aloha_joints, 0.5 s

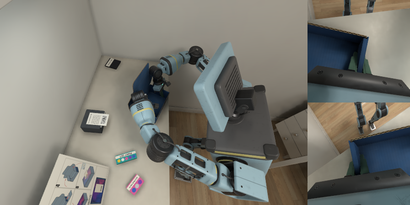R joints 131 44 -104 96 116 -94 58, 462 -235 23, -41 6 -91, 15 99 0, 9. L joints 131 -1 -108 62 -55 95 -131, 497 -13 22, -41 6 -91, 16 99 -1, 10. Torso joints 330. Base. Camera 447 405 863, 6 -55 -83, -96 -27 11
[2.280, -0.010, -1.879, 1.079, -0.958, 1.651, -2.284, 0.09, 2.280, 0.775, -1.814, 1.671, 2.031, -1.649, 1.009, 0.09, 0.330, 0.000, 0.000, 0.000]

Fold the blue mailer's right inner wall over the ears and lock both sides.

[2.275, -0.014, -1.872, 1.062, -0.931, 1.694, -2.280, 0.22, 2.289, 0.760, -1.827, 1.640, 2.082, -1.684, 0.996, 0.22, 0.329, 0.000, 0.000, 0.000]
